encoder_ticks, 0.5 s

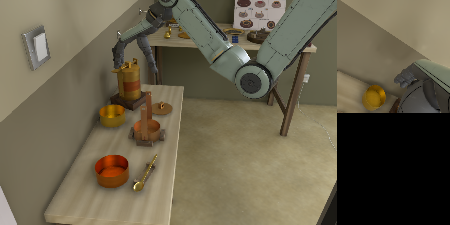R joints 10 17 112 10 -94 -13, 638 -41 247, -1 0 -100, 99 13 -1, 115, tips 19 -13 148, 27 125 149, 5 126 150, -16 126 145. Torso joints 755. Camera 161 703 600, 36 -77 -52, -90 -43 1
2157,2245,3320,2160,983,1898,115,19,-13,148,27,125,149,5,126,150,-16,126,145,755

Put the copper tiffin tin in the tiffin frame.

2004,2168,3346,2098,1040,1972,115,19,-13,148,27,125,149,5,126,150,-16,126,145,755
